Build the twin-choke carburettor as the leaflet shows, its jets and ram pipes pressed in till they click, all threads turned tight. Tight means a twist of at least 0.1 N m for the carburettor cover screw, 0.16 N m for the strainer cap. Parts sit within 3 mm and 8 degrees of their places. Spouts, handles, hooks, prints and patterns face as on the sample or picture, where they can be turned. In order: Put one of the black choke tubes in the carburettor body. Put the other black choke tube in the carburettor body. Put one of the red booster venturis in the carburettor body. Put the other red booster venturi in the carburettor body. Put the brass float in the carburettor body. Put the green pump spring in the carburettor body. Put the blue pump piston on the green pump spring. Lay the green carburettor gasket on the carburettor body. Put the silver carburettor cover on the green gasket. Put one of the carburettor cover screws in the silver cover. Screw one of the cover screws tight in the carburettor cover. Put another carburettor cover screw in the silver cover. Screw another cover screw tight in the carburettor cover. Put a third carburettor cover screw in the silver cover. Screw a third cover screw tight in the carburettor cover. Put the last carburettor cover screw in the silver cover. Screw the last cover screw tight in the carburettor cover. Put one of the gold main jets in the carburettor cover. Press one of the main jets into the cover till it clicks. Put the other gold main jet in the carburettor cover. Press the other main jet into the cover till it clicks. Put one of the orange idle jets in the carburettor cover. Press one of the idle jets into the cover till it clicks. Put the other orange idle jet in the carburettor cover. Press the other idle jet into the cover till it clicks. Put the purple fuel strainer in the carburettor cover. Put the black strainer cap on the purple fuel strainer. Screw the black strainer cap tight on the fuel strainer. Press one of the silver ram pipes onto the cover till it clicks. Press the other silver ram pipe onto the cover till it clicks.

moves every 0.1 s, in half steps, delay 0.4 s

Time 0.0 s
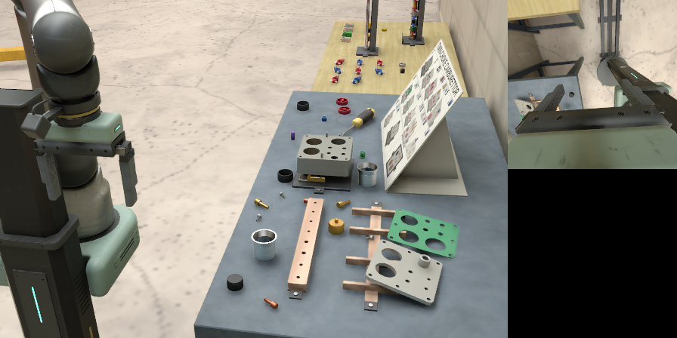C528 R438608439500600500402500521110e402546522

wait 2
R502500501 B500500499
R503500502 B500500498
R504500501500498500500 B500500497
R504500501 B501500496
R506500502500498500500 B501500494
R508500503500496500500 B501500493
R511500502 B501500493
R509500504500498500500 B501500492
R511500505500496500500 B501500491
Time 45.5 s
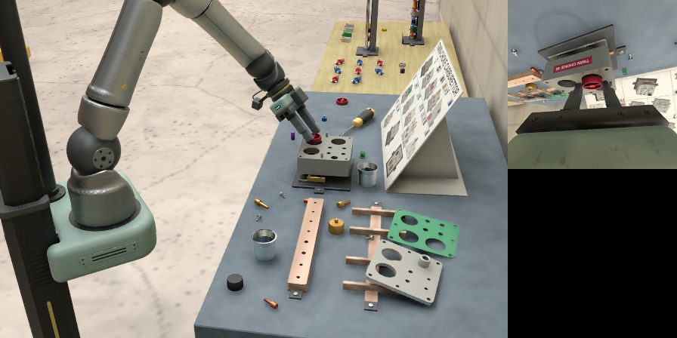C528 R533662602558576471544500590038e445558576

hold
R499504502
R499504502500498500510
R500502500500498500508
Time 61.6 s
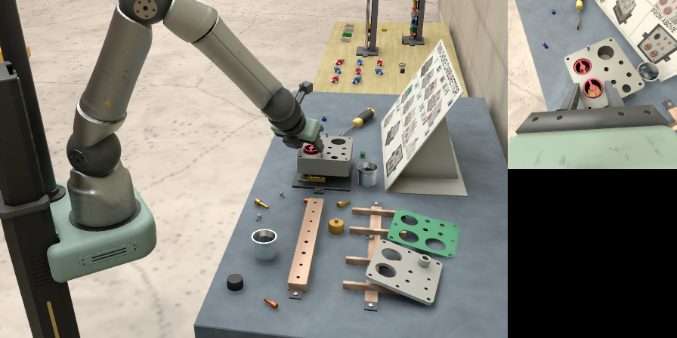C528 R530662589536576555584500445046e448556533

R501498498470502519500
R499498497470502519500
R498498499470500519500
R498500499470500519500
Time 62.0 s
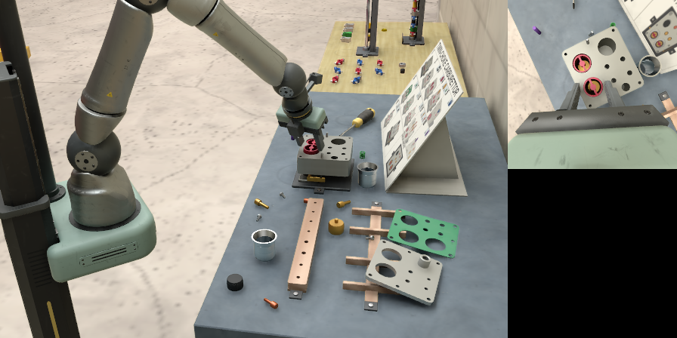C528 R530662589523590537584501446046e447554547

R500498500470500519500
R500498500472500517500
R500498500483500510500
R498496499
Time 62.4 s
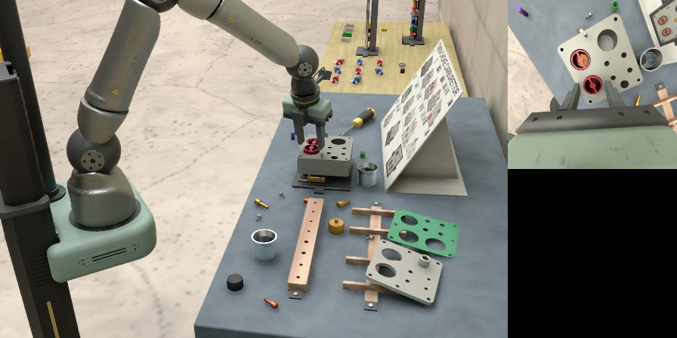C528 R530661588510598516584501445046e450556557

hold
R500500500
R502500501500500500460
R500500500500500500460
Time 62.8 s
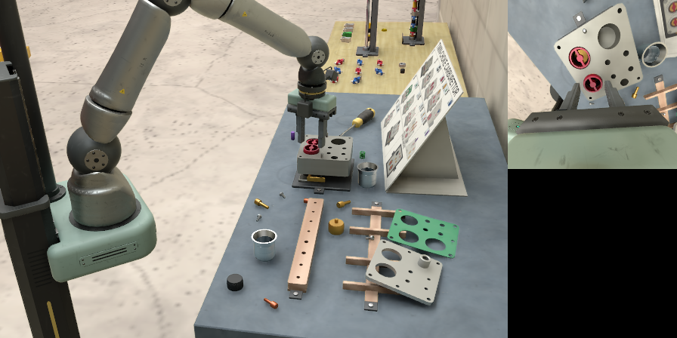C528 R530660588499600500583501445046e454559563

R500500500500500500463
hold
hold
hold
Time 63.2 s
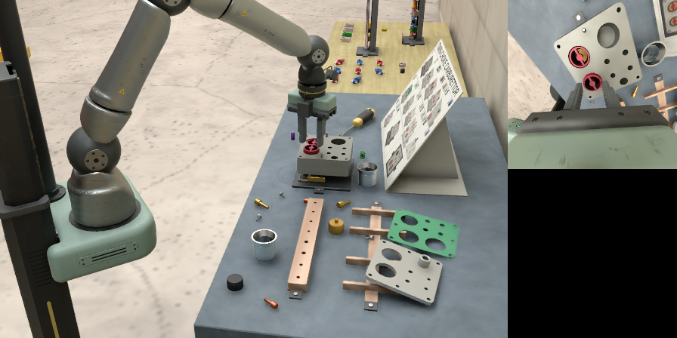C528 R530660588499600500583501445022e454559563

hold
hold
hold
R500506500
